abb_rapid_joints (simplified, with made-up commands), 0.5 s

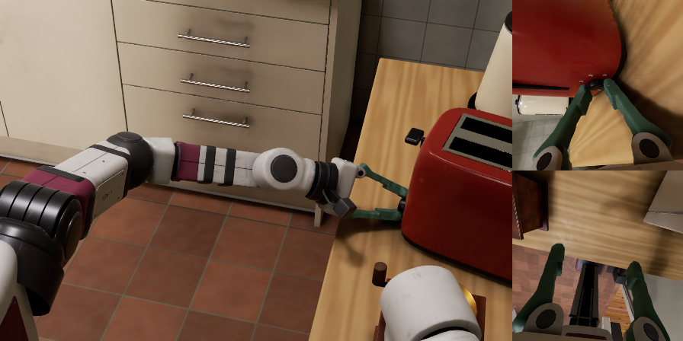R joints 111 -1 4 -156 107 -154, 523 61 207, 0 0 -100, 0 -100 0, 100. L joints -9 67 69 -63 8 -105, 477 609 36, 90 26 -36, -14 -59 -79, 21. Torso joints 680. Camera 485 -381 934, -18 74 -65, 97 25 1
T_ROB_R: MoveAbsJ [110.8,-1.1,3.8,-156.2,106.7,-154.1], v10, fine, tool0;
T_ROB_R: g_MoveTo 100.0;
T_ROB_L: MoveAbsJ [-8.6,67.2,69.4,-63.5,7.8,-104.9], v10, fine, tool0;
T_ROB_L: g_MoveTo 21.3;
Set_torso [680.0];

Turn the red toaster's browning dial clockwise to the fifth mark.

T_ROB_R: MoveAbsJ [110.8,-1.1,3.7,-156.2,106.6,-154.1], v10, fine, tool0;
T_ROB_L: MoveAbsJ [-8.6,66.9,69.4,-61.1,8.1,-107.7], v20, fine, tool0;
T_ROB_L: g_MoveTo 33.4;
